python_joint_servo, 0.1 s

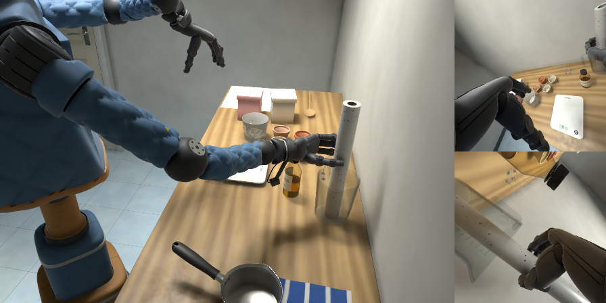R joints 44 29 -58 54 -53 -45 24, 695 -427 1110, 50 -86 -1, 86 50 -3, 42, tips 17 15 123, 26 74 125, 6 73 125, -15 72 121. L joints 86 10 -77 98 50 -99 80, 498 -26 1300, 0 0 -100, -100 0 0, 96, tips 17 13 122, 29 -106 123, 6 -107 125, -18 -107 121. Torso joints 605. Camera -22 -943 1641, 47 71 -53, 83 -55 0
right.servo_j([0.762, 0.498, -1.011, 0.944, -0.929, -0.790, 0.416])
right.gripper.move(0.042)
right.move_thumb(0.017, 0.015, 0.123)
right.move_index(0.026, 0.074, 0.125)
right.move_middle(0.006, 0.073, 0.125)
right.move_ring(-0.015, 0.072, 0.121)
left.servo_j([1.496, 0.180, -1.340, 1.713, 0.868, -1.720, 1.392])
left.gripper.move(0.096)
left.move_thumb(0.017, 0.013, 0.122)
left.move_index(0.029, -0.106, 0.123)
left.move_middle(0.006, -0.107, 0.125)
left.move_ring(-0.018, -0.107, 0.121)
torso.move(0.605)

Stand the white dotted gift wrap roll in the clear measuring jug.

right.servo_j([0.760, 0.502, -1.008, 0.955, -0.923, -0.792, 0.407])
right.gripper.move(0.052)
right.move_thumb(0.017, 0.008, 0.124)
right.move_index(0.026, 0.082, 0.125)
right.move_middle(0.006, 0.082, 0.125)
right.move_ring(-0.015, 0.081, 0.121)
left.servo_j([1.497, 0.181, -1.339, 1.714, 0.868, -1.720, 1.392])
